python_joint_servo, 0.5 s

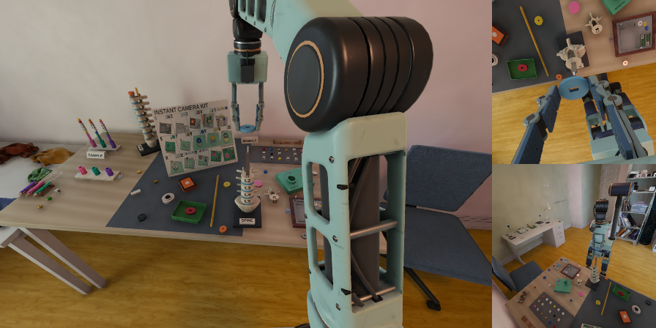R joints -13 22 1 63 -1 96 16, 525 118 437, -1 -1 -100, -4 -100 1, 47. Torso joints 441. Base. Camera 5 133 702, 77 -2 -63, -2 -100 0
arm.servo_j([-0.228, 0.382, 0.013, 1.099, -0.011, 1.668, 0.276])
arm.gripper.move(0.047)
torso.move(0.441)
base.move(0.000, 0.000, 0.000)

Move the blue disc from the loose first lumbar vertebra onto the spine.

arm.servo_j([-0.226, 0.359, 0.013, 1.279, -0.011, 1.512, 0.276])
arm.gripper.move(0.041)
